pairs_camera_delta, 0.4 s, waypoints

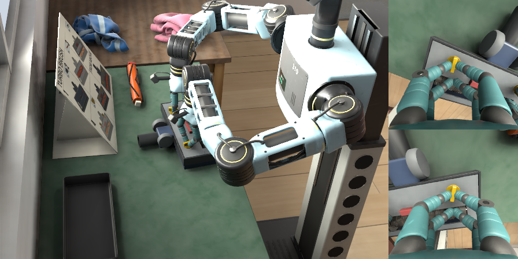R -47 -72 1725, -3 77 64, -12 -64 76, 2, tips 18 -10 130, 19 9 130, -19 5 129, -19 -5 129. L -3 28 1608, -4 77 63, -63 -51 58, 4, tips 18 11 130, 19 -10 130, -19 -6 129, -19 6 129. Base. Camera 1905, 4 -77 -63

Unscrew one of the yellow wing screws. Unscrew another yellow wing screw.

R: position x=-9 y=-9 z=+10 rotation rx=+1.6 ry=-38.1 rz=-31.5 grip=-2 thumb thumb_x=+0 thumb_y=+14 thumb_z=-6 index index_x=+0 index_y=-20 index_z=-10 middle middle_x=+0 middle_y=-15 middle_z=-8 ring ring_x=+0 ring_y=+16 ring_z=-9 | L: position x=-17 y=-3 z=+5 rotation rx=+2.3 ry=-45.1 rz=-37.4 grip=-4 thumb thumb_x=+1 thumb_y=-9 thumb_z=-3 index index_x=+0 index_y=+15 index_z=-6 middle middle_x=+0 middle_y=+11 middle_z=-5 ring ring_x=+0 ring_y=-11 ring_z=-5 | base forward=+1 left=+0 turn_left=+0.0
